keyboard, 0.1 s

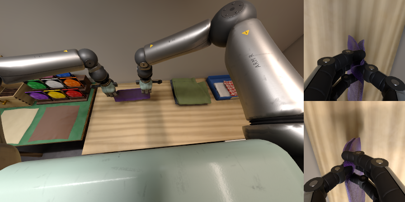R -37 562 439, -1 98 22, 8 22 -97, 2, tips 0 -14 144, 23 -11 141, 0 6 147, -23 -4 144. L -258 564 414, -2 98 21, -8 -21 97, 2, tips 0 14 144, 23 8 140, 0 -6 148, -23 5 144. Base. Head -5 58. Camera 1485, 0 85 53, 100 0 0

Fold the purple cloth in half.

R> a1 f1 w12 i1 x2 L> a1 f1 w12 i1 x2
